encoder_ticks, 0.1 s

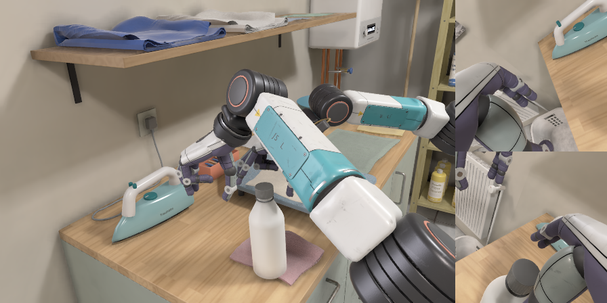R joints 132 -22 -85 49 -74 57 -144, 498 386 1078, -11 29 -95, 70 70 13, 93, tips 15 -10 122, 24 104 119, 6 105 123, -9 31 78, -18 32 70. L joints 23 122 11 89 100 -81 38, 464 531 1125, 0 0 -100, -82 -58 0, 56, tips 15 -12 122, 24 -83 123, 6 -84 123, -8 -32 78, -18 -32 71. Torso joints 209. Camera -93 780 1459, 82 -43 -39, -48 -87 -5
3555,1803,1076,2605,1204,2691,411,93,15,-10,122,24,104,119,6,105,123,-9,31,78,-18,32,70,2312,3435,2173,3066,3183,1121,2483,56,15,-12,122,24,-83,123,6,-84,123,-8,-32,78,-18,-32,71,209

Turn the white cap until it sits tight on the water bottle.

3558,1803,1079,2602,1206,2695,408,93,15,-10,122,24,104,119,6,106,123,-9,31,77,-18,32,71,2312,3434,2173,3066,3183,1121,2483,56,15,-12,122,24,-84,123,6,-84,123,-9,-31,77,-18,-32,70,209
